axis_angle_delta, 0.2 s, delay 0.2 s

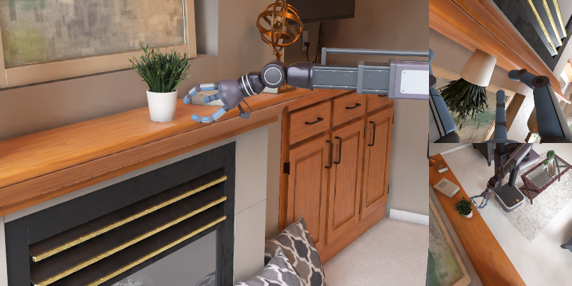R 351 -766 1102, 33 -84 -43, 93 37 0, 95, tips 0 -109 129, 21 12 147, -28 17 147. Camera 1976 352 1473, -82 -53 -23, -54 84 1

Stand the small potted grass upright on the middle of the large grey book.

position: 0.6 -1.8 0.0; rotation: 0.97 0.23 -0.04 0.1; gripper: 9.5; thumb: 0.0 0.1 0.1; index: 0.0 0.0 0.0; middle: 0.0 0.0 0.1
